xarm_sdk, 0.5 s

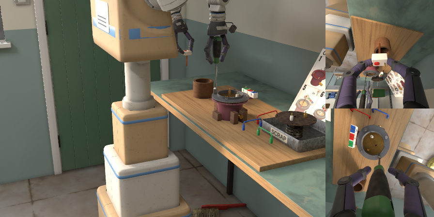R 301 -75 249, 0 -1 -100, -96 -29 0, 40, tips 0 -29 146, 0 28 147. L 331 271 218, 13 -47 -88, 97 26 0, 31, tips 0 24 146, 0 -23 146. Base. Camera -442 -1405 591, 34 88 -34, 93 -37 -1
right.set_servo_cartesian([301.0, -74.6, 249.3, 179.9, -0.3, -73.3])
right.set_gripper_position(271)
right.move_thumb(0.0, -28.8, 146.2)
right.move_index(0.0, 28.0, 146.6)
left.set_servo_cartesian([331.2, 270.7, 217.7, 180.0, 28.8, 105.0])
left.set_gripper_position(206)
left.move_thumb(0.0, 24.0, 145.6)
left.move_index(0.0, -23.2, 146.4)
base.move(0.0, 0.0, 0.0)

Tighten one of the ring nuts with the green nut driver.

right.set_servo_cartesian([301.6, -74.3, 249.4, 179.7, -0.2, -4.7])
right.move_thumb(0.0, -28.9, 146.2)
right.move_index(0.0, 28.5, 146.6)
left.set_servo_cartesian([331.3, 270.7, 217.9, 179.9, 28.7, 105.0])
left.set_gripper_position(106)
left.move_thumb(0.0, 12.2, 141.8)
left.move_index(0.0, -7.1, 140.8)
base.move(0.0, 0.1, 0.0)
